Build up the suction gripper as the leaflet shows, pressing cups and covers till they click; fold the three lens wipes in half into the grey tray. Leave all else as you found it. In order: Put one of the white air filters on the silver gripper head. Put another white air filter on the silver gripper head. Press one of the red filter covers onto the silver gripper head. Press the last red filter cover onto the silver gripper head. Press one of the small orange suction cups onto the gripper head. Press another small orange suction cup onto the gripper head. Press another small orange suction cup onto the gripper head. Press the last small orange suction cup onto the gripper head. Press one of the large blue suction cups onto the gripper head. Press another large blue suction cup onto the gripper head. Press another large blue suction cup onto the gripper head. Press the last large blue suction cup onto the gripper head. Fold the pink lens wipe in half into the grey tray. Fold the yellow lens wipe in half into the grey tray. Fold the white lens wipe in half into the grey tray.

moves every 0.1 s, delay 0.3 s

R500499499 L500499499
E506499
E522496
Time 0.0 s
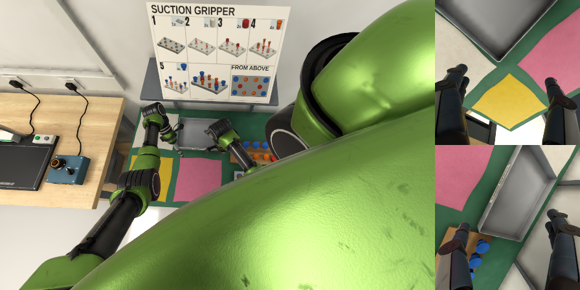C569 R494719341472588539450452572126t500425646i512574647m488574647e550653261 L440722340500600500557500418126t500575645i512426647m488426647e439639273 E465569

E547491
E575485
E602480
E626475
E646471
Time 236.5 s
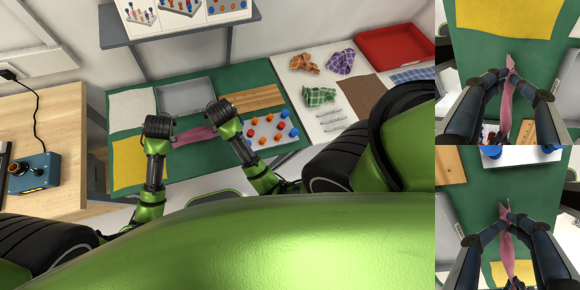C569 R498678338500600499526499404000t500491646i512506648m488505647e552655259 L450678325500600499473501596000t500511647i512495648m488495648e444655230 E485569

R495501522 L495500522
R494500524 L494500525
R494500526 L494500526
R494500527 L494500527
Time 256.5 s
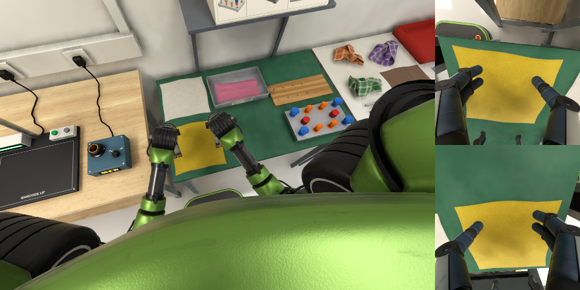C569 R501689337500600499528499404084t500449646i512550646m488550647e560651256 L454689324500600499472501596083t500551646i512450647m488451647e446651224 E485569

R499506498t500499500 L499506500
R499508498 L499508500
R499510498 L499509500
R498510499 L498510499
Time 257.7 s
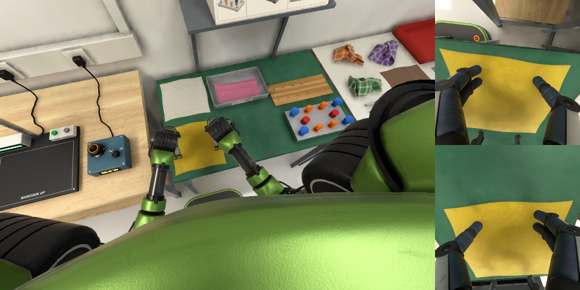C569 R500696336500600499528499404087t500448646i512551646m488551647e560651255 L452696324500600499472501596087t500553646i512449647m488449647e446651223 E485569

R500509499 L500509499
R500507499 L500507499
R500505499 L501505499
hold
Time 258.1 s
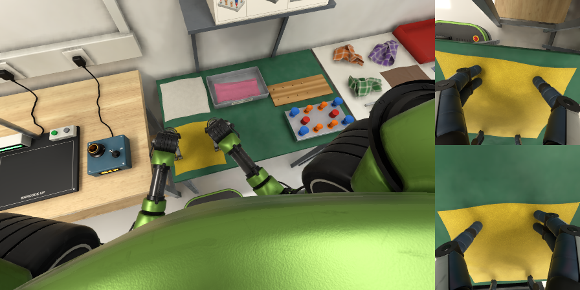C569 R499700336500600499528499404087t500448646i512551646m488551647e560651255 L452700324500600499472501596087t500553646i512449647m488449647e446651222 E485569

hold
hold
Rt500502500i500498500m500498500 L500501499i500501500m500501500
Rt500506500i500495500m500496500 Lt500496500i500503500m500504500
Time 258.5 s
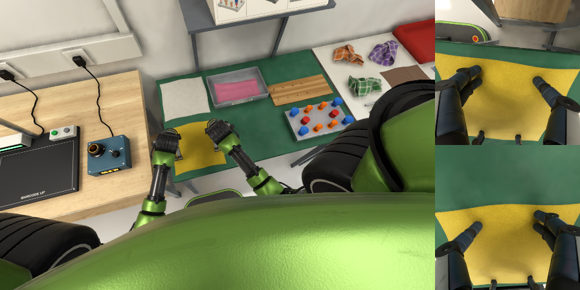C569 R499702337500600499528499404087t500447646i512552646m488551647e560651255 L452702324500600499473501596087t500553646i512449647m488449647e446651222 E485569

Rt500509500i500493500m500493500 Lt500492500i500506500m500507500
R501501499t500509500i500492500m500493500 Lt500492500i500507500
Rt500509500i500492500m500493500 Lt500492500i500508500m500506500
Rt500508500i500493500m500494500 Lt500492500i500508500m500506500
Rt500508500i500492500m500493500 Lt500492500i500508500m500506500
Ri500494500m500495500 Lt500492500i500508500m500506500
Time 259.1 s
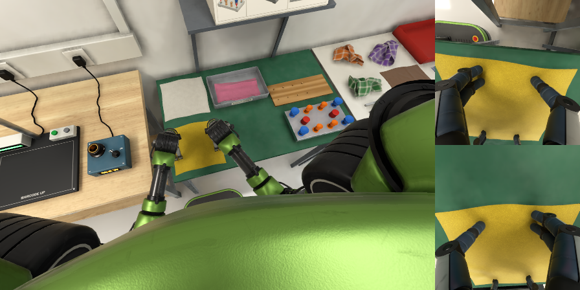C569 R499702337500600499528499404075t500453645i512546646m488546647e560651255 L452702324500600499473501596078t500548646i512452646m488454647e446651222 E485569

Rt500507500i500493500m500495500 Lt500492499i500508500m500507500
Rt500505500i500495500 Lt500493499i500508500
Rt500507499i500494500m500495500 Lt500493499i500509499m500507499
Rt500505500 Li500508500
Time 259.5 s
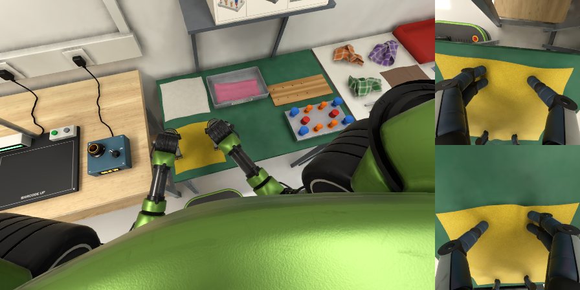C569 R499702337500600499528499404065t500459645i512541646m488540647e560651255 L452702324500600499473501596066t500542646i512457646m488460647e446651222 E485569

Rt500505500i500494500m500496500 L500501500t500497500i500507500m500505500
Rt500504500i500494500m500495500 Li500506500
Rt500505499i500494499m500495499 Lt500497500i500507500m500503500
Rt500507499i500493499m500494499
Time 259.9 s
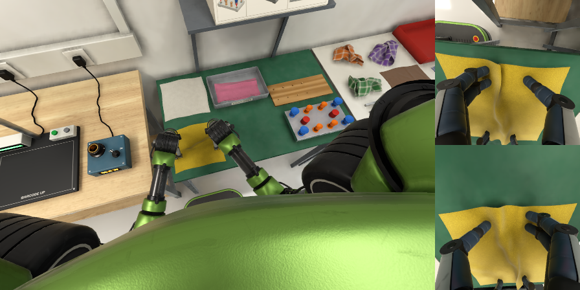C569 R499702337500600499528499404057t500463645i512538646m488537647e560651255 L452702324500600499473501596054t500535645i512462646m488466646e446651223 E485569

Rt500507499i500493499m500495499 Lt500497500i500507500m500503500
Rt500507499i500494500m500495500 Lt500495499i500510499m500505499
Rt500507499i500494500m500495500 Lt500495499
Ri500494500 Lt500495499i500511499m500504499
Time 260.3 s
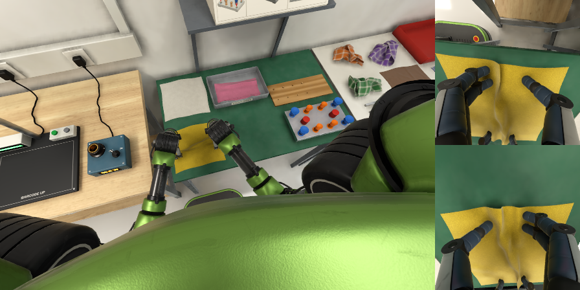C569 R499702337500600499528499404048t500467645i512532646m488531646e560651255 L452702324500600498473502596050t500533645i512462646m488468646e446651223 E485569

Rt500504500i500494500m500496500 Lt500496500i500510499m500504500
Lt500496500m500504500
Rt500500501i500496500m500499500
Li500505500
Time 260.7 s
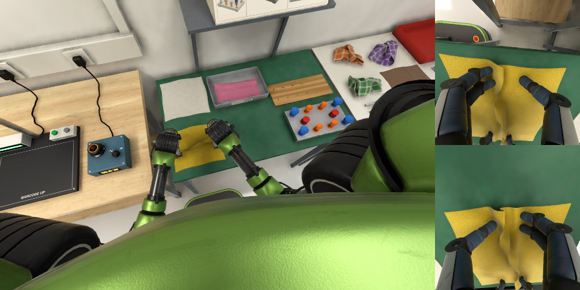C569 R499702336500600499528499404037t500474644i512529646m488527646e560651255 L452702324500600499473501596040t500528644i512468646m488473645e446651223 E485569

Rt500499501 Lt500500501m500500501
Lt500501501i500503501
hold
Rt500498500i500497500
Rt500497500i500498500m500501500 Lt500502500i500502500m500499500
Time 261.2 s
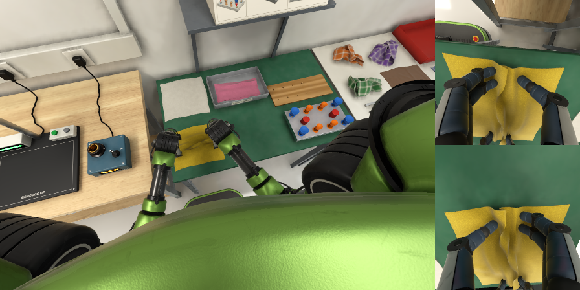C569 R499702336500600499528499404034t500475645i512528646m488526646e560651255 L452702324500600499473501596034t500526645i512473646m488476646e446651223 E485569

R500501500t500495501i500501501m500503501 Lt500504500i500499500m500496500
Rt500494501i500503500m500505501 Lt500506500i500497500m500494500
Rt500494501 Lt500505501i500496501m500494501
Rt500494501i500504500m500504500 Li500496501
Rt500493501 Li500496501m500496501
Rm500504500 Lt500502500i500496500
Rt500493501i500503501 Li500495500m500496500
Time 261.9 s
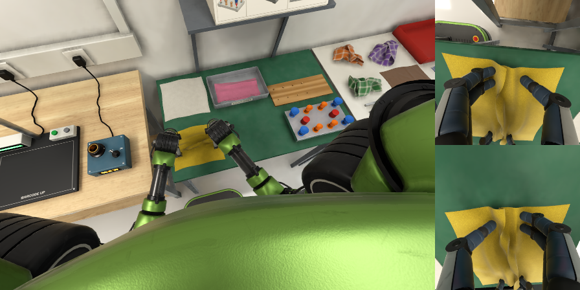C569 R499702337500600499528499404039t500472645i512529646m488529647e560651255 L452702324500600499473501596042t500531645i512472646m488472646e446651223 E485569

Rt500490501i500506501m500506500 Lt500506500i500491500m500492500
Rt500489501i500507501 Lt500506500m500491500
Rt500490500i500507500m500502500 Lt500506500i500492500m500492500
Rt500491500i500507500 Lt500505500i500493500m500493500
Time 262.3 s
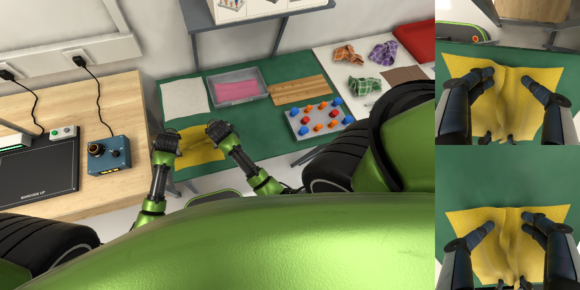C569 R499702337500600499528499404045t500469645i512531646m488532647e561651255 L452702324500600499473501596045t500532645i512470646m488470646e446651223 E485569

Rt500491500i500509500m500502500 Lt500507500i500491501m500492500
Rt500492500i500509500m500503500 Li500492501m500492500
Rt500490500i500511500m500505500 Lt500509500i500490500m500491500
Rm500505500 Lt500507500i500490500m500496500
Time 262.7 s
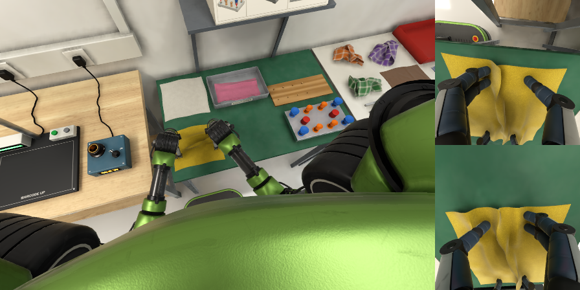C569 R499702337500600499528499404057t500461645i512536646m488535647e561651255 L452702324500600499473501596057t500537645i512463646m488463646e446651223 E485569

Rt500491499i500511499m500507500 Lt500509500i500487500
Rt500492499i500510499m500507500 Lt500507500i500488500m500499500
Rt500492499i500511499m500509500 Lt500508500i500487500m500496501
Rt500496500i500507500m500511500 Lt500507500i500489500m500495501
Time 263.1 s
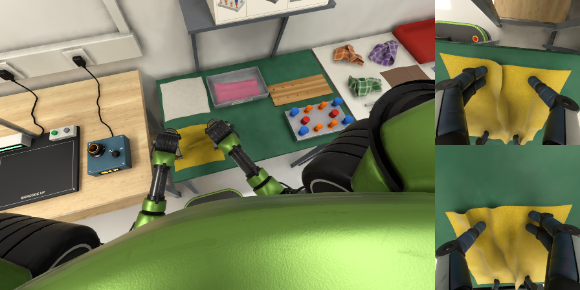C569 R499702337500600499528499404071t500453645i512544646m488539646e561651255 L452702324500600499473501596072t500545645i512458646m488455646e446651223 E485569

Rt500500501i500501501m500514500 Lt500508499i500489499m500492500
Rt500502501i500497501m500514500 Lt500508499i500492499m500490500
Rt500500501i500499501m500515499 Lt500508499i500501500m500487499
Rm500511499 Lt500505500i500505501m500487500
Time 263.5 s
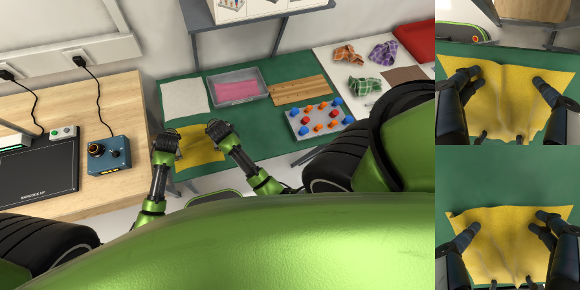C569 R499702337500600499528499404086t500445644i512554646m488543646e560651255 L452702324500600499473501596084t500552645i512448646m488454647e446651222 E485569

Rm500501499 Lt500498501i500503501m500490499
Rm500499500 Lt500493501i500503501m500505500
Rt500504500i500497500m500495501 Lt500489501i500505501m500512500
Rt500508500i500495500m500494501 Lt500488501i500506501m500513500
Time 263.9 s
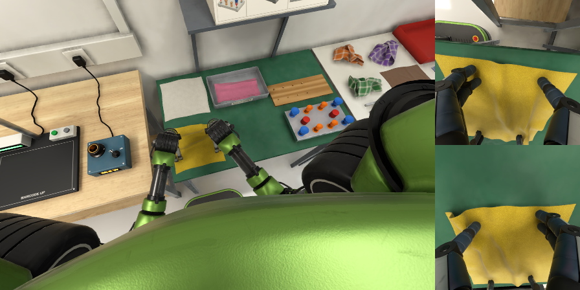C569 R499702336500600499528499404096t500444645i512554647m488560646e560651255 L452702324500600499473501596101t500561645i512442646m488445647e446651222 E485569

Rt500510500i500493500m500493501 Li500506501m500509500
Rm500494501 Li500506500m500506500
hold
Ri500495500m500497500
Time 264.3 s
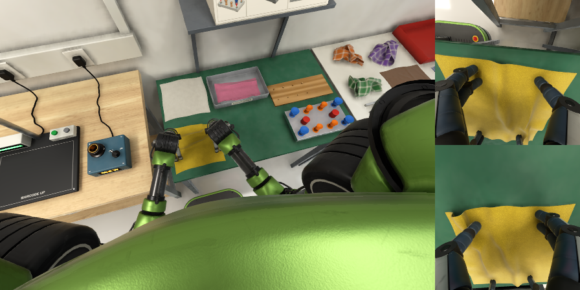C569 R499702337500600499528499404092t500446645i512553647m488557646e560651255 L452702324500600499473501596089t500554645i512444647m488451646e446651222 E485569

hold
Rt500502500i500497500 Lt500497500m500501500
R500498499t500500501i500500501m500499500 L500498499t500499500i500502500m500499500
R500496499t500499500i500501500m500499500 L500496499i500503500m500497500
R500494499t500497500i500502500m500499500 L500494499m500495500
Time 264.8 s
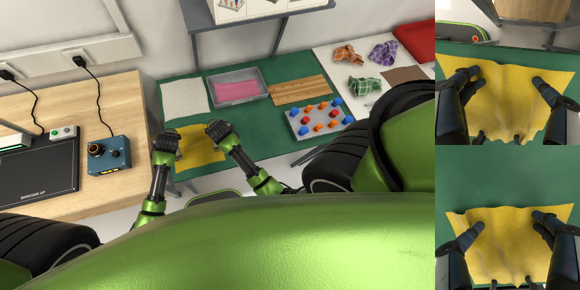C569 R499702337500600499528499404081t500452645i512548646m488552647e560651255 L452702324500600499473501596083t500551646i512447647m488455646e446651222 E485569

R500494500t500501500i500498500m500496500 L500494499t500497500i500505500m500499500
R500494501t500503500i500498500m500498500 L501494500i500502500m500504500
R500495502t500507500i500495500m500497500 Lt500494500i500504500m500507500
R499497503t500504500i500496500m500495500 L501497501i500505500m500504500
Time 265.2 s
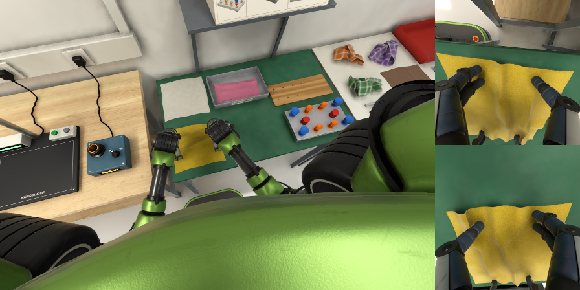C569 R499701336500600499528499404082t500450646i512549647m488551647e560651255 L452701324500600499473501596082t500551646i512450647m488452647e446651222 E485569

R499498503t500505500i500495500 Lt500495500i500505500m500505500
R499499503t500504500i500495500m500495500 L500499501t500495500i500505500m500503500
R499499503t500505500i500495500m500495500 Lt500495500i500505500m500505500
R499500503t500505500i500495500m500495500 L501500501t500495500i500505500m500504500
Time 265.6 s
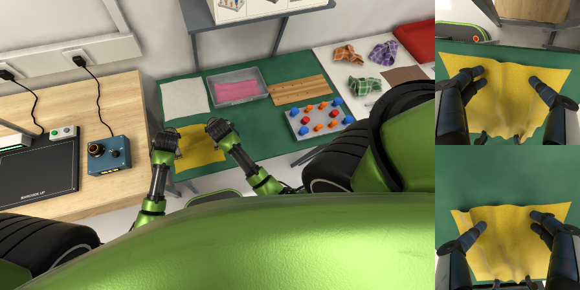C569 R499699337500600499528499404072t500456646i512544647m488546647e560651256 L452699324500600499473501596072t500545646i512455646m488458646e446651223 E485569

R500501502i500496500m500495500 Li500505500
R500502502t500501500i500499500m500499500 L501501500i500502500
R500503501t500504500i500497500m500497500 L500502500t500494499i500504500m500505500
R500503500t500501500i500499500m500497500 L500503500t500498500i500501500m500502500
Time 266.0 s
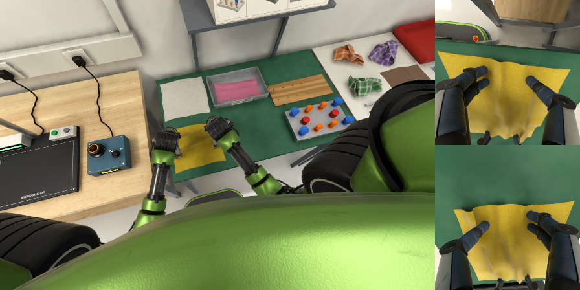C569 R499699339500600499528499404061t500461646i512539647m488541647e559651256 L452699325500600499473501596061t500539646i512460647m488462647e446651223 E485569

R500503499t500504500i500497500 L500504500t500501500i500502500m500499500
R500503499t500499500i500499500 L500504499t500502500m500498500
R500504499 L500504499
R500504499i500501500 L500503499
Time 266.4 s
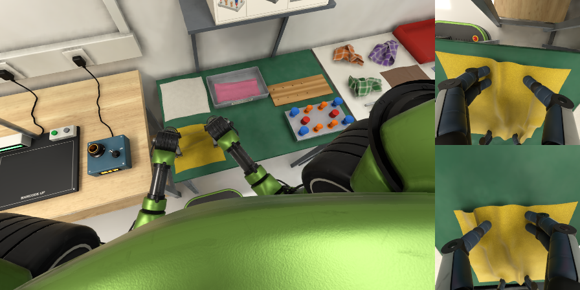C569 R499700339500600499528499404056t500464646i512537647m488538647e559652257 L452700325500600499473501596054t500536645i512463647m488465647e446651223 E485569

L500502499
R501502499
Rt500498500
Rt500501500i500499500 Lt500499500
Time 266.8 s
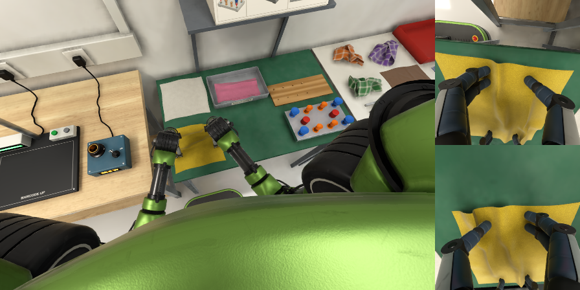C569 R499702339500600499528499404056t500464646i512536647m488537647e559652257 L452702325500600499473501596056t500537645i512463647m488464647e446651223 E485569

Rt500504499i500497499m500497499 Lt500496500i500503500m500503500
Rt500508499i500494499m500494499 Lt500492499i500506499m500506499
Rt500508499i500493499m500494499 Lt500492499i500507499m500507499
Rt500508499m500495500 Lt500493499i500508499m500506499
Rt500507499i500494500m500495500 Lt500494499i500507500m500506500
Rt500506499i500494500m500495500 Lt500495499i500507500m500505500
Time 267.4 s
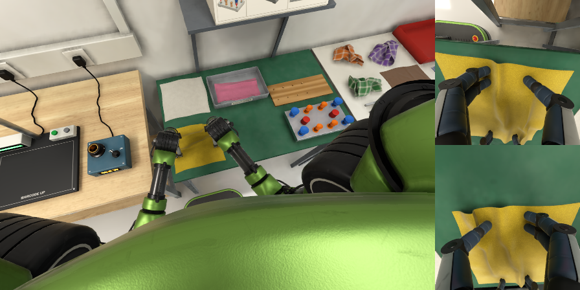C569 R499702339500600499528499404052t500466645i512535646m488534646e559652257 L452702325500600499473501596052t500534645i512464646m488466646e446651224 E485569

Rt500505500i500494500m500495500 Lt500495500i500506500m500505500
Rt500504500i500494500m500496500 Lt500497500
Rt500504500i500493500m500496500 L500501500t500496500i500506500m500504500
R500501500i500493499m500496499
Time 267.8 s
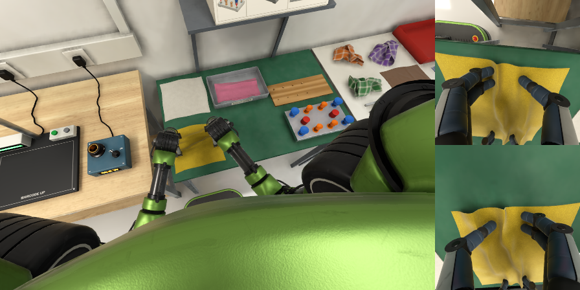C569 R499702339500600499528499404040t500473644i512530646m488530646e559652257 L452702325500600499473501596039t500527644i512470646m488472646e446651224 E485569

Rt500504499i500492499m500496499 Lt500497500i500506500m500504500
Rt500496502i500497501m500501501 Lt500497500i500507499m500504500
Rt500495502i500498501 Lt500498500i500506499m500502500
Lt500500501
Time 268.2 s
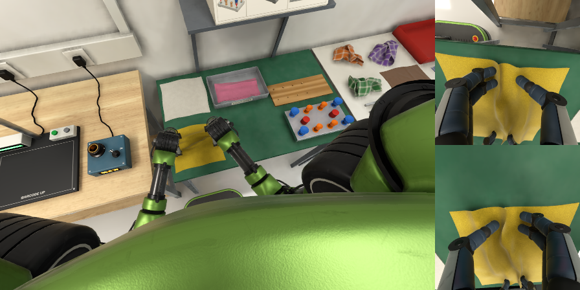C569 R499702339500600499528499404030t500478644i512528646m488524646e559652257 L452702325500600499473501596030t500522644i512473646m488477646e446651224 E485569

Li500503500
Rt500496501 Lt500502501
hold
Rt500496501i500497500
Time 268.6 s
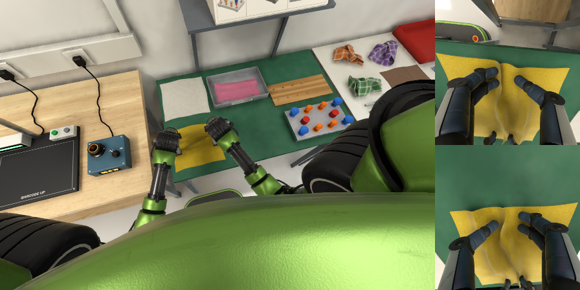C569 R499702339500600499528499404032t500476645i512526647m488525647e558652257 L452702325500600499473501596025t500520644i512477646m488479646e446651224 E485569

Rt500493501i500499500m500502500
R500502501 L500501501t500503501i500500501m500498501
R499502502t500491500i500502500m500504500 L500501502t500507501i500497501m500495501
R499502503t500491500 L500501503t500509501i500495501m500494501
R499502503t500491500i500504500m500504500 L499501503m500495500
R499502503t500493500 L499501503t500506500i500494500m500493500
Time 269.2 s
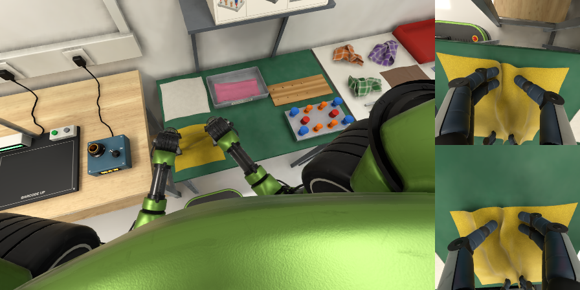C569 R499702339500600499528499404035t500474645i512526647m488526647e559652257 L452702325500600499473501596024t500520644i512478646m488479646e446651224 E485569

Rt500493500i500504500m500503500 L500501502t500504500i500493500m500492500
R499501502i500504500m500503500 L500501502t500504500i500493500m500494500
R499501502t500494501i500505500m500504500 L500501502t500506500i500491500m500494500
R499501503i500505500m500504500 L499501502t500506500i500492500m500495500
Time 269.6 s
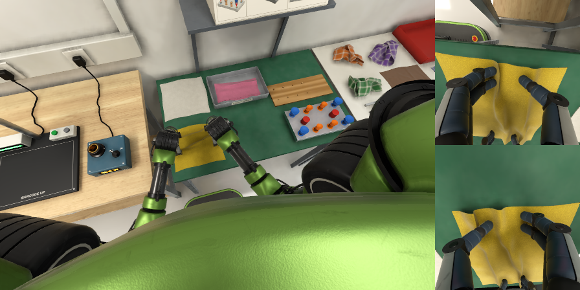C569 R498702340500600499528499404046t500466645i512530647m488530647e558652258 L452702326500600499473501596038t500528645i512473646m488473646e446652225 E485569

Rt500494501i500506500m500506500 L499501502t500507500i500491500m500493500
R500501502t500494500i500506500m500503500 L499501502t500506500i500492500
R500501503t500492500i500507500m500503500 L500501502t500508500i500492500m500493500
R499501503 L500501502t500507501i500494501m500494501
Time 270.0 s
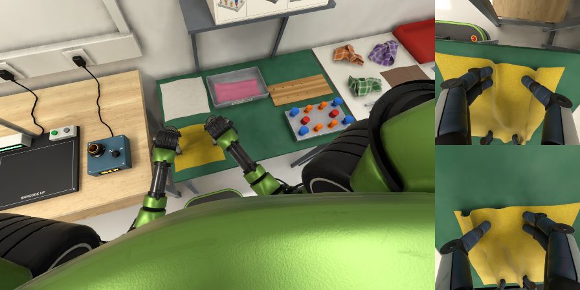C569 R498702341500600499528499404053t500463645i512533646m488533647e558652258 L452702327500600499473501596048t500533645i512467646m488468646e446652225 E485569

R499501503t500492500i500506500m500503500 L500501502t500507501i500493501m500492501
R499501502m500504500 L500501502
R500501502 L499501502i500496500
R500501502i500501500m500503500 Li500497500m500495500
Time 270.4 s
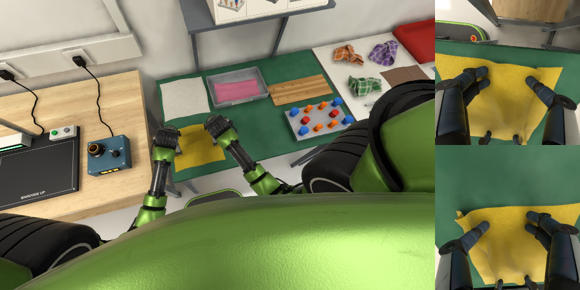C569 R498702342500600499528499404061t500460645i512540646m488537647e557652259 L452702328500600499473501596062t500540645i512460646m488463646e446652226 E485569

Rt500498500m500499500 Lt500506500i500498500m500496500
Rt500505500i500496500m500495500 Lt500501500m500499500
Rt500509499i500493500m500492499 Lt500496500i500504500m500504500
Lt500492499i500507500m500508500
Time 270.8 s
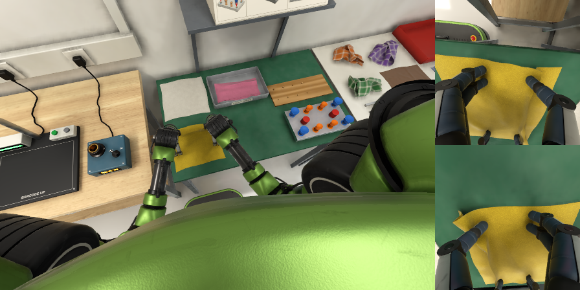C569 R498702343500600499528499404067t500457645i512543646m488540647e557652259 L451702329500600499473501596066t500540646i512457646m488458647e446652227 E485569

R500501499 L500501500t500492499
Rt500504500i500494500m500497500 Lt500493499i500507500m500508499
hold
Rt500501501i500495500
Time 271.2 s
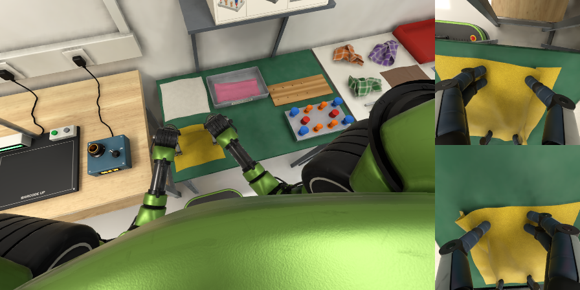C569 R498702343500600499528499404056t500464645i512540646m488534646e556652259 L451702329500600499473501596063t500538645i512458646m488458647e446652227 E485569

Li500506500m500503500
R500500500 L500500500
R500498499t500497500i500499500m500503501 L500498500t500503501i500504500m500499501
R500496499t500496500i500499500m500504501 L500496500t500505501i500505500
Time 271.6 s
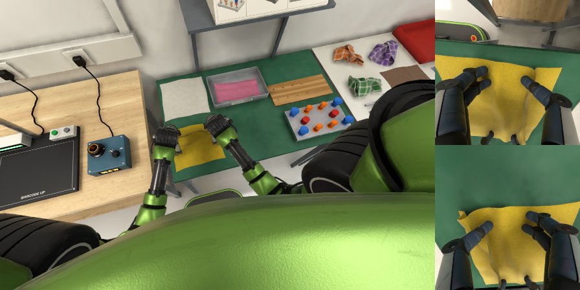C569 R498702343500600499528499404051t500467645i512539646m488531646e556652260 L451702329500600498473502596052t500531645i512460647m488465646e446652228 E485569

R500495499m500505500 L500495500t500506501i500503500m500498500
R500495499t500501500i500497500m500500501 L500494499t500500501i500501500m500501500
R500496499m500499500 Lt500495500i500502500m500503500
R500497499t500505500i500495500m500495500 L501497498t500497500i500503500m500502500
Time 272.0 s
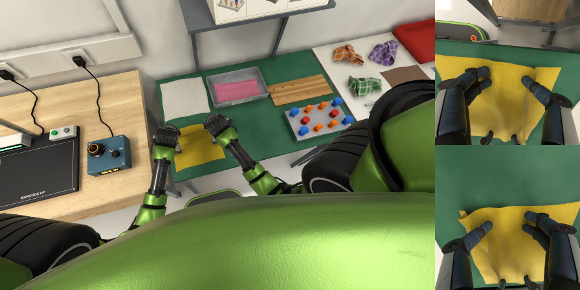C569 R498701343500600499528499404052t500465645i512536646m488533647e556652259 L451701329500600499473501596052t500533645i512463647m488465647e447652227 E485569

R500498500t500501500i500499500m500499499 Lt500497500i500505500m500505500
Rt500503500i500497500m500497500 L501499498t500495500i500505500m500505500
Rm500498500 L501499498i500505500m500505500
Rt500504500i500495500m500495500 Li500505500m500504500
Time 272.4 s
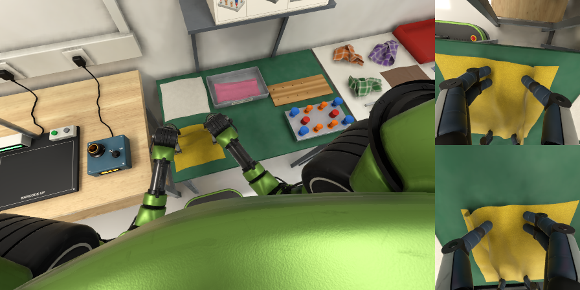C569 R498700342500600499528499404050t500466645i512533646m488533647e556652259 L451700329500600499473501596049t500532646i512465647m488467647e447652227 E485569

Rt500504500i500495500 L501500498t500497500i500502500m500502500
R500500500i500498500m500498500 L501500498t500494498i500504499m500504499
R500501500i500498500m500498500 L501501498t500501500i500502500m500501500
R500502500t500502500i500498500m500498500 L501502499t500502500
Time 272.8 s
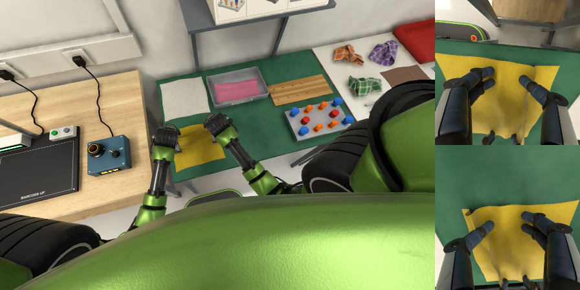C569 R498700343500600499528499404045t500469645i512531647m488531647e556652259 L452700328500600499473501596040t500528646i512470647m488471647e446652226 E485569

R500503500t500500501i500499500m500499500 L500503499
R500503499 L500504499
R500503499 L500503499
R500503499 L500503499
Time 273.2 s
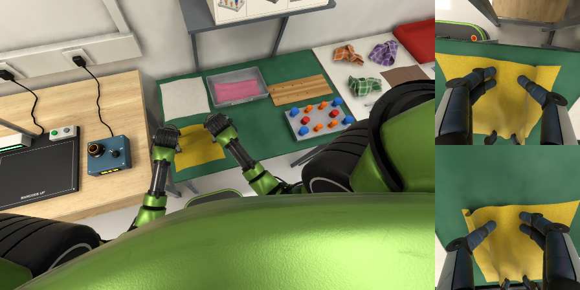C569 R498700343500600499528499404037t500473645i512527646m488527646e556652260 L452700328500600499473501596036t500526645i512473646m488474646e446652226 E485569

R500503499 L500502499
Rt500500499 L500502499
hold
R501502499
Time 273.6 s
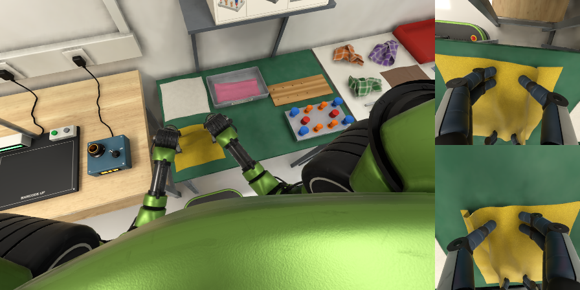C569 R498701343500600499528499404037t500472646i512527646m488527646e556652259 L452701328500600499473501596037t500527645i512473647m488474647e446652226 E485569

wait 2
R501499498t500501500i500499500m500499500
R501497498t500504499i500497499m500497499
R501497497t500507499i500494499m500494499
R501498496t500507499
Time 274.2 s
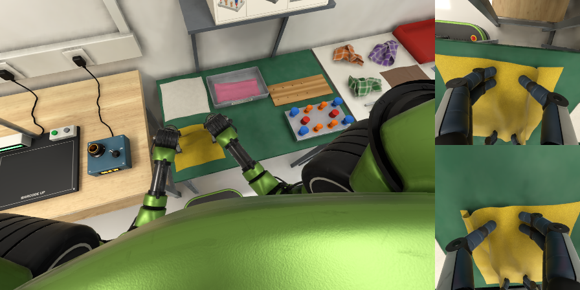C569 R497702343500600499528499404037t500472645i512527646m488527646e556652260 L452702328500600499473501596037t500527645i512474646m488474647e446652226 E485569

Rt500505499i500495499m500495499
R500501497t500496501i500502501m500502501
R500502499
R500503499t500497501i500502501m500502501
